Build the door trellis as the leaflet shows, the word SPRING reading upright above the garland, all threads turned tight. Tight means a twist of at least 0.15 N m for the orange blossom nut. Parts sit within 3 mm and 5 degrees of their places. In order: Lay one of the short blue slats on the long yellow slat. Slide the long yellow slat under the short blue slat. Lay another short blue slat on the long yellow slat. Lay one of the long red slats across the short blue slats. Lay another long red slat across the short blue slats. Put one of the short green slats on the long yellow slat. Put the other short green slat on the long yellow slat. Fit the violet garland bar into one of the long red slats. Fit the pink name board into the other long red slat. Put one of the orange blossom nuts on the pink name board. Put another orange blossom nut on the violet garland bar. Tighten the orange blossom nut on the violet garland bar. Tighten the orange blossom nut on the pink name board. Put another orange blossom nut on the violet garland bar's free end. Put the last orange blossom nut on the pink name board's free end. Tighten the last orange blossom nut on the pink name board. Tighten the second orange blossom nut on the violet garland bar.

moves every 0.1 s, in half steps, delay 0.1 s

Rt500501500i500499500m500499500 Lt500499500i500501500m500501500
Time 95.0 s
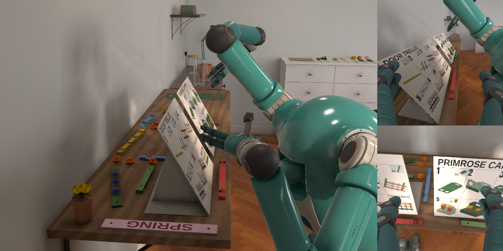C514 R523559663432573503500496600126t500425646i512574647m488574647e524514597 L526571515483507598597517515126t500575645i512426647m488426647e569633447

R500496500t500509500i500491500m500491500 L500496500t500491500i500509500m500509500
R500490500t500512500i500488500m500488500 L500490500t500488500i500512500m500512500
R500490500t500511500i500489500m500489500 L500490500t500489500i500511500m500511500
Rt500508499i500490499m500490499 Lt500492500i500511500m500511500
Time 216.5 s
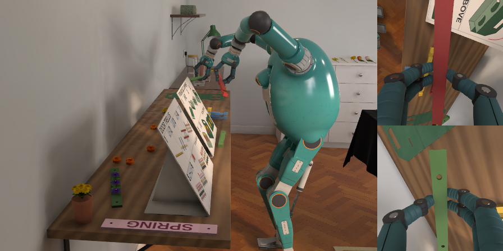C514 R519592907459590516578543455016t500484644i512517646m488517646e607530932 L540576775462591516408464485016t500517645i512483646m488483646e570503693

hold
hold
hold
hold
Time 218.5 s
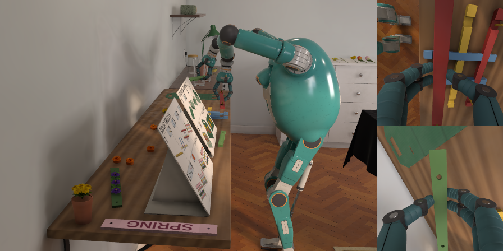C514 R521592910460590517578543454016t500483644i512517646m488516646e610530934 L546609816492600503400492506016t500517645i512483646m488483646e546521746

L506564546497506490500
L502552522
L499538508
L500520502500500500500
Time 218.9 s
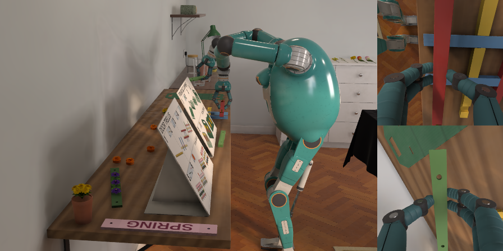C514 R521592910460590517578543454016t500483644i512517646m488516646e610530934 L548623827500600500401500510016t500517645i512483646m488483646e545533759

L500508500
hold
hold
hold
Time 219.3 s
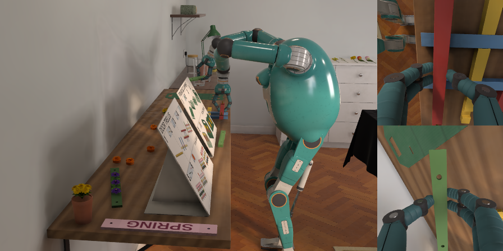C514 R521592910460590517578543454016t500483644i512517646m488516646e610530934 L548626827500600500401500510016t500517645i512483646m488483646e545535760

L500502496
L497506494
L497508494498498500500
L498510496
L500510498
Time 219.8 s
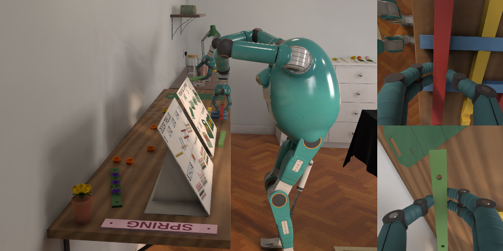C514 R521592910460590517578543454016t500483644i512517646m488516646e610530934 L547627826500600499400500510016t500517645i512483646m488483646e545535759

L502510500
L500508500
L500510500
L500510500
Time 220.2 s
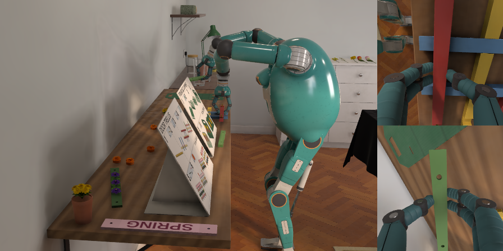C514 R521592910460590517578543454016t500483644i512517646m488516646e610530934 L547629826500600499400500509016t500517645i512483646m488483646e544537760

L500510500
L498508500
L500508500
L500508500
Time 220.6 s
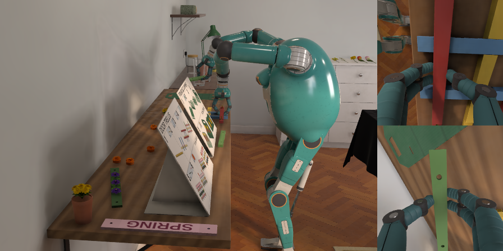C514 R521592910460590517578543454016t500483644i512517646m488516646e610530934 L547631826500600499400500509016t500517645i512483646m488483646e544538760

L500506500
Lm500513495
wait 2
L500500500t500491497i500507497m500507498
Lt500501500i500501500m500501500
L500498500t500502500i500499500m500499500
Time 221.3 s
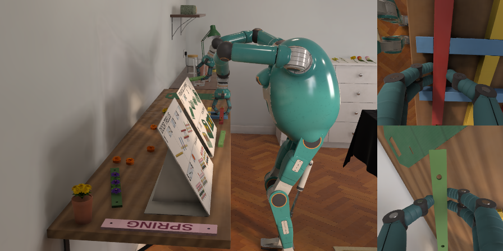C514 R521592910460590517578543454016t500483644i512517646m488516646e610530934 L547632826500600499400500509017t500517645i512483646m488483646e544539760

Lt500503500i500498500m500497500
Lt500503500i500496500m500496500
L500496500t500508500i500492500m500492500
L500480500t500516500i500484500m500484500
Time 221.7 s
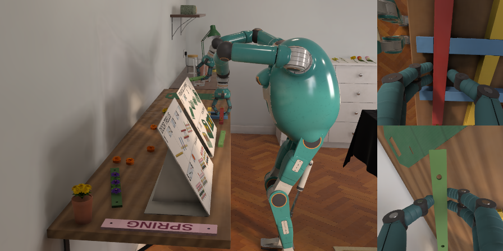C514 R521592910460590517578543454016t500483644i512517646m488516646e610530934 L547632826500600499400500509024t500521645i512480646m488480646e544539760

L500462496500504500500t500519500i500482500m500482500
L498454480500516502500t500514500
L500456462500532502500i500492500
L501470442500548504500
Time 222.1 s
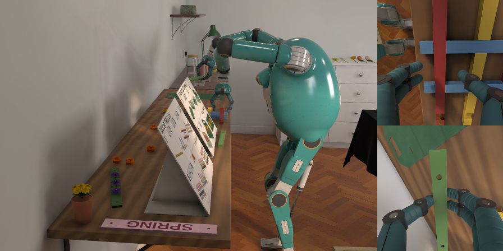C514 R521592910460590517577543454016t500483644i512517646m488516646e610530934 L547624823499600499402499518060t500540645i512462646m488462646e544534757

L499484430499558506500e496470436
L499492426499562506500e498474436
L499494426496562504500e502480434
L499494424496562504500e506482431
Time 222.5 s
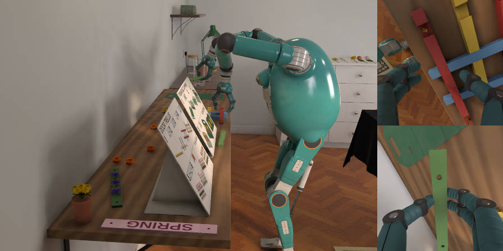C514 R521593910460590517578543454016t500483644i512517646m488516646e610530934 L547620808495600500418496558063t500541645i512460646m488461646e543528744

L499492424497562506500
L499494426495562507500
L499492426495562507500
L499494424493562507500
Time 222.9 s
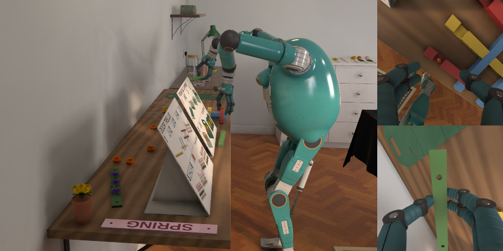C514 R521592910460590517578543454016t500483644i512517646m488516646e610530934 L546619791490600501454495589063t500541645i512460646m488461646e545524728

L499494426493562507500e526480433
L499494426493562507500e530478433
L499492426493562507500
L499494426491562507500
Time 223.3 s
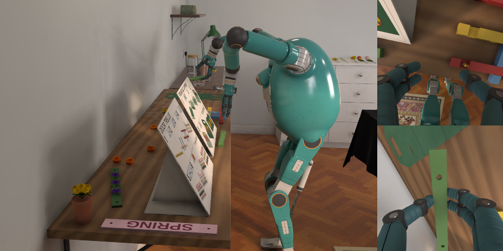C514 R521592910460590517578543454016t500483644i512517646m488516646e610530934 L546617775486599502500498600063t500541645i512460646m488461646e551520713

L497492426491562507500
L499494426489562507500e548486435
L499494426489562509500e554486435
L499492426489562509500e560490436
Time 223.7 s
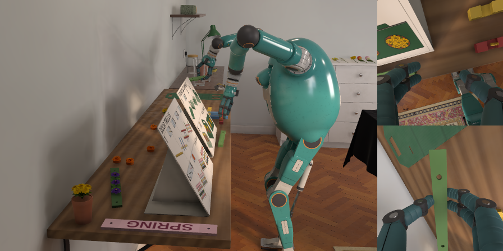C514 R521592910460590517577544454016t500483644i512517646m488516646e610530934 L546616758481598502545507589063t500541645i512460646m488461646e561517697

L499496424487560507500
L497492426487560507500
L499494426485562507500
L499494426485562509500e584518436
